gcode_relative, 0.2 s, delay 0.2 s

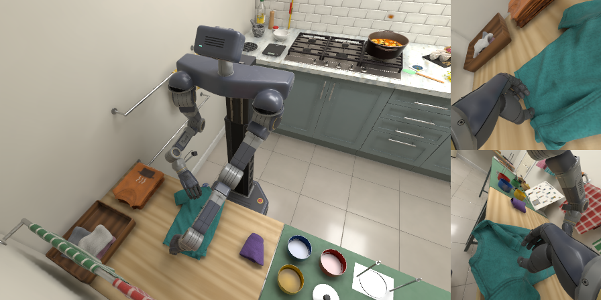R 343 -52 859, 14 26 -96, 46 84 29, 25, tips 15 27 125, 21 67 125, 4 67 125, -13 67 122, -27 69 109. L 597 25 811, -1 13 -99, -10 99 13, 30, tips 15 -24 124, 21 -69 125, 4 -69 125, -13 -69 122, -28 -71 109. Base. Camera 813 411 1899, -58 -33 -75, -44 90 -6

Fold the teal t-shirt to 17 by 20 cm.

T1 G91 G1 X8.9 Y-8.7 Z6.4 A-1.2 B0.9 C1.4 S25.1
T2 G91 G1 X-2.6 Y-1.5 Z7.2 A-1.2 B0.1 C0.0 S29.9
